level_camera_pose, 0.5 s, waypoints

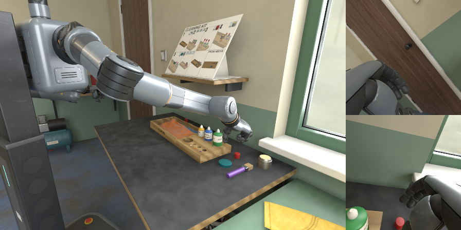R 253 326 717, -7 92 39, 98 -1 21, 56, tips 17 11 124, 27 83 125, 6 83 125, -13 40 66. L -493 254 1233, 12 86 49, -21 50 -84, 25, tips 17 -26 123, 25 -67 124, 6 -67 124, -14 -67 121. Camera 417, 0 29 96, 100 1 0
R563582429493592539598499521056t500500500i500500500m500500500r500500500 L377563558512586549479550416025t500500500i500500500m500500500r500500500

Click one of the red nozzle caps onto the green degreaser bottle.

R569590430491597523592499538056m500501500r500500499 Li501499500
